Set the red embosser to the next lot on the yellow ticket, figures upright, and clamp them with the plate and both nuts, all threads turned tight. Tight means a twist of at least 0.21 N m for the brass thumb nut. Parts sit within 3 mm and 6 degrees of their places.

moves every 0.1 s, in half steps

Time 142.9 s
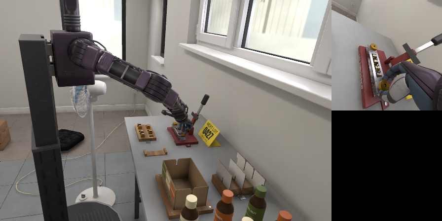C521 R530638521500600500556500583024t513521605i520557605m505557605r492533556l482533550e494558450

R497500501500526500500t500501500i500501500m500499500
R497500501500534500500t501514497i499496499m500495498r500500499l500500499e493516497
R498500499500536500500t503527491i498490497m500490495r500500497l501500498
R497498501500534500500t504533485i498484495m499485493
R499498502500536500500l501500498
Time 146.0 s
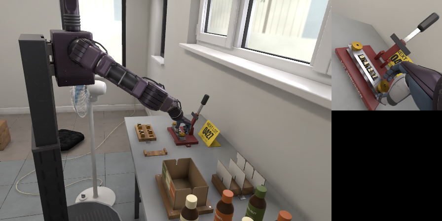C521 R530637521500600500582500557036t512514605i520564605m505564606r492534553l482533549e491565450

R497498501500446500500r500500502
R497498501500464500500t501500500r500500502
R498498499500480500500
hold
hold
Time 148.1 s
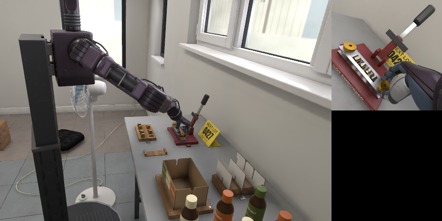C521 R530638521500600500594500535019t507524604i520554605m508556605r492534550l482533546e490568451

R498498499500536500500t512531486m497481491r500500498l500500498
R498498499498536499500e503508519
R497498501500534500500t515531486r500501498l500501499
R497498503500534500500
R497498503500534500500t516531485i496485494m497484492l500501499
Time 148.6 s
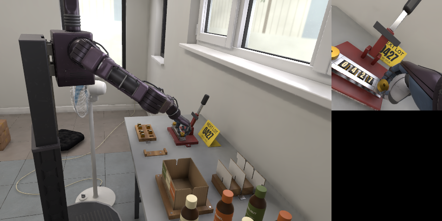C521 R530638520500600500600500505016t507525603i521555605m506553604r492534548l482534544e491571456

R496498505500522500500
Rt516530486i497483494m499490496r500501499l500501499
Ri498482493m501494498
hold
hold
Rt509516495i498490497m500497499
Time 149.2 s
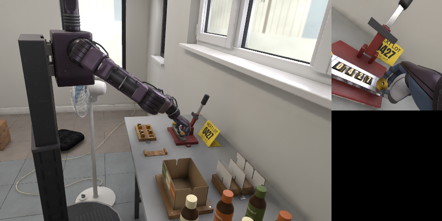C521 R530638519500600500600500498013t509526603i521556605m504548603r492535547l482535543e490572457

R497498512500498500500t499500500i499500500m499500500
R497494512t500498500i499502500m500502500
R497492512500494500500t501496500i499504500m500503500
R498494510502478501500t503491500i500509500m500511500r500500501l500500501
R498496506502456501500t505491500m501512500r500499505l501498503
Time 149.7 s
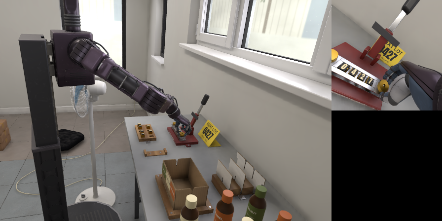C521 R530637521500600500600500508029t509518603i520563605m503557604r492535548l482535543e491571457

R497498503500434500500t505493501i500503500m501512500r500499504l500498504e503470462
R498498499500422500500t503498501i500499500m502505501l500499502
R498498499500428500500m501500501r500500502l500499502
R498498499500444500500l501499502
R497498501500466500500t500501500
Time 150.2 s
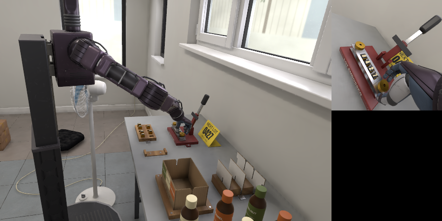C521 R530637520500600499580500561037t512514604i520564605m505564605r492534552l482532548e491564449

R497498501500484500500r500500502
R497500501l500500501
Rl500500501
Rr499500502
Rl500500501
hold
Rt500505500i500495500m500495500l500501501
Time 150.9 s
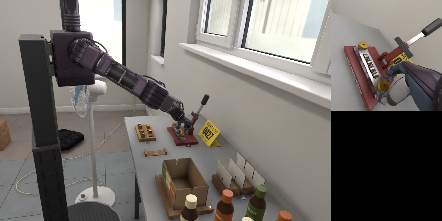C521 R530637521500600499577501563036t513515604i520564605m505563605r491534555l482532550e492563449

R497502501
R497504501503500499500i500495500m500495500
Rt500504500i500495500m500495500
Rt500504500i500495500m500495500
Rt500504500i500495500m500499500
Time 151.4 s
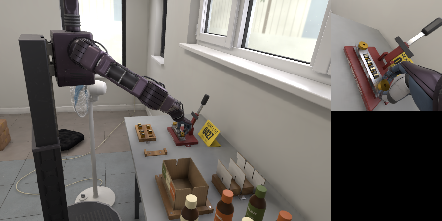C521 R530638521500600501577500563023t513521605i521557606m505557606r491534556l482533550e491564449

R497500501498508499500t500505499i499497499m500497499
R497500501500518500500t502517494i498492497m500491496r500500498l500500498
R497500501500524500500t503529489i497486495m500485494
R500498500500526500500t504532486i498484494m499484492r500500497l501500498
R500498500500528500500t506531486i498483494m499483492l501501498
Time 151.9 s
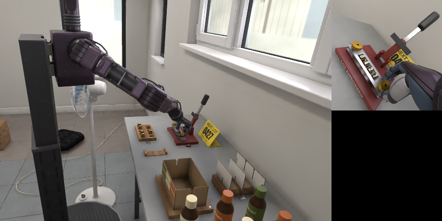C521 R530638521500600500587500549019t510523604i521555605m505556605r491534553l482533548e491566450

R500498500500530500500r500500498
R500498500498530499500m499483493r500500498l500500498e502506512
R498498499498528499500t510531486r500500498l500500498
R498498499500522500500
R498498499500512500500t512531486r500500498l500500498
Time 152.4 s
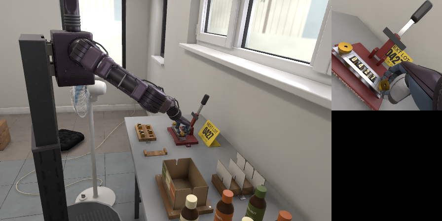C521 R530638521500600500596500529018t508524604i522554605m504554605r491534551l482534545e491569452

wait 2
Rt510524491i496488496m501489495r500500499l500501499
Rt504509498i498496499m500496499l500501500
Rt500499500i500501500m500501500r500500501l500500501
R497498501500500500500t500497500i501503500m499503500r500500501
Rt500495500i501505500m499505500
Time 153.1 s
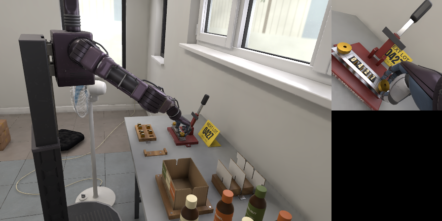C521 R530638521500600500596500529023t507521604i523557605m503557605r492534550l482534545e491569453

Rt503488500i499512500m500512500r500500502l500500501
Rt504490500i498510500m501509500r500499502l500500501
R499498502t504494501i498506500m502506500r500499503l500500501
Ri498501500r500500502l500500501
R497492501t501492500i499509500m501509500r500500502l500500501
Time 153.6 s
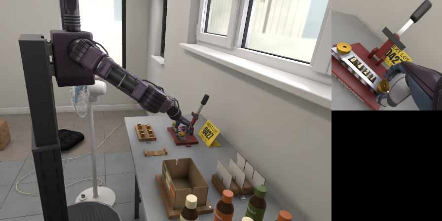C521 R530638521500600500596500529044t512511605i520567605m505567605r492533553l481534546e491569453

R497480501t501492500r500500502l500500501
R496460500l500500501
R490438498500498500500l501500501
R476430496500494500500r500501501l501499503
R458436491500488500500
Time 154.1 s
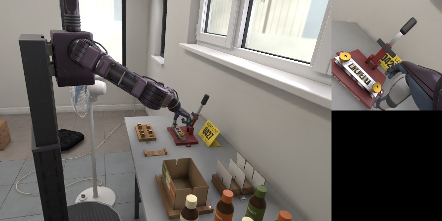C521 R527625520500600500595500531060t513503604i520576605m505575605r492533555l482533549e491564449

R436448486500482500500e494466458
R421456482500478500500
R420466484500476500500
R430472486499480502500
R446480488497484501500
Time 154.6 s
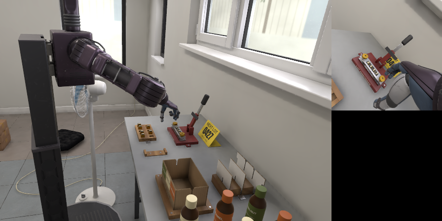C521 R509615516500600500588500548060t513503604i520576605m505575605r492534555l482533550e488558438

R464486494499490502500
R479494498500494500500
hold
hold
hold
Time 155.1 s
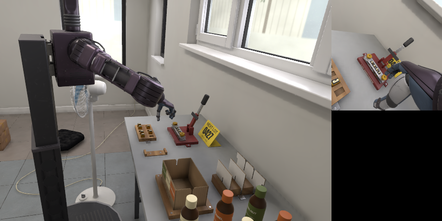C521 R506614515501600500586500551060t513503604i520576605m505575605r492534555l482533550e487557436

hold
hold
hold
R499500502
hold
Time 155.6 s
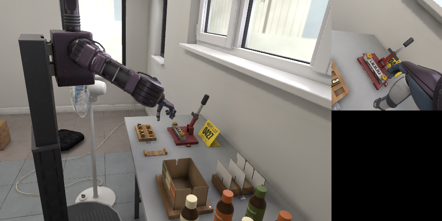C521 R506614515500600500586500551060t513503604i520576605m505575605r492534555l482533550e487557436

hold
hold
hold
hold
hold
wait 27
done
